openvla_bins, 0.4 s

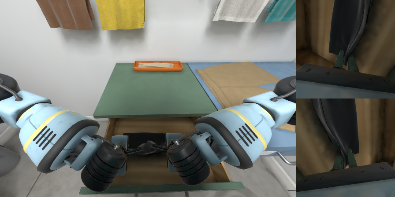R 87 206 425, -1 32 95, -1 -95 32, 14. L -94 214 420, 1 32 95, 0 95 -32, 14. Base. Head 0 45. Camera 1154, 0 -71 -71

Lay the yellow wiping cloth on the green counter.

127 127 127 128 128 128 57 128 128 128 128 128 128 57 128 128 128 128 128
